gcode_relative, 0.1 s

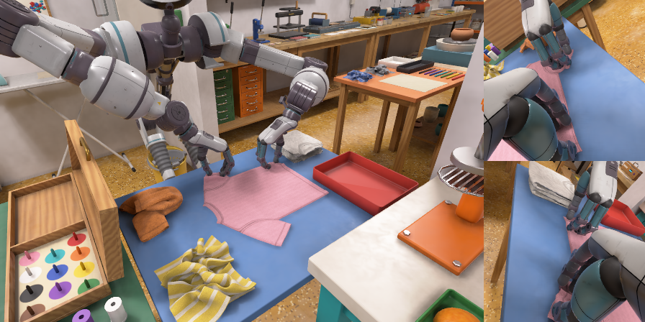R 554 -71 21, 0 0 -100, 50 87 0, 26, tips 21 35 153, 30 81 154, 6 80 154. L 620 122 21, 0 0 -100, 0 100 0, 26, tips 21 -35 153, 30 -81 155, 6 -82 154. Base. Camera 1353 -464 585, -73 46 -51, 55 83 -5

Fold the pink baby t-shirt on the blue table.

T1 G91 G1 X0.0 Y0.0 Z0.0 A0.0 B0.0 C0.0 S0.0
T1 M100 (thumb) 1.0 10.1 -3.4
T1 M100 (index) -0.1 -6.6 -2.1
T1 M100 (middle) 0.0 -3.5 -1.1
T2 G91 G1 X0.0 Y0.0 Z0.0 A0.0 B0.0 C0.0 S0.0
T2 M100 (thumb) 1.1 -8.3 -2.7
T2 M100 (index) 0.0 5.4 -1.7
T2 M100 (middle) 0.0 3.2 -0.6
